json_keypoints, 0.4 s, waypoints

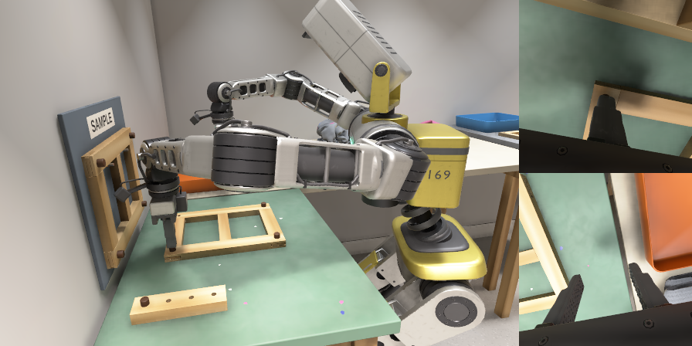R 482 -115 133, 0 0 -100, 35 -94 0, 60. L 511 226 41, 1 0 -100, 36 -93 0, 0. Base. Camera 167 801 408, 21 -92 -32, -98 -21 -5
{"right": {"points": [482.1, -115.5, 252.7, 468.5, -77.6, 132.8, 496.4, -152.8, 132.7]}, "left": {"points": [509.7, 225.5, 160.7, 514.7, 216.3, 40.7, 507.5, 235.0, 40.6]}, "base": [0.0, 0.0, 0.000]}

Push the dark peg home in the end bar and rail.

{"right": {"points": [484.5, -114.8, 251.4, 470.6, -77.1, 131.5, 498.4, -152.3, 131.4]}, "left": {"points": [511.2, 225.4, 157.6, 514.4, 216.3, 37.6, 507.2, 235.0, 37.6]}, "base": [-0.1, -0.1, 0.000]}
